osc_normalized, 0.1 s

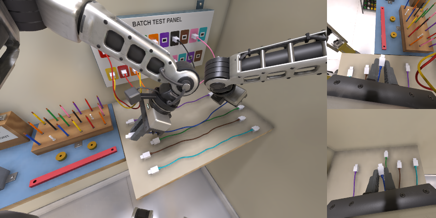R 512 -177 82, 47 -48 -74, -72 -70 0, 15. L 314 125 82, -24 57 -79, 92 39 0, 15. Base. Head 9 46. Camera 120 12 396, 69 11 -71, 15 -99 0

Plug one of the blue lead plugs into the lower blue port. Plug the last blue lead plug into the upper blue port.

[-0.056, 0.012, 0.098, 0.003, -0.013, 0.115, 1.00, -0.027, -0.026, 0.095, -0.004, -0.013, -0.097, 1.00, 0.000, 0.000, 0.000, 0.000, 0.000]
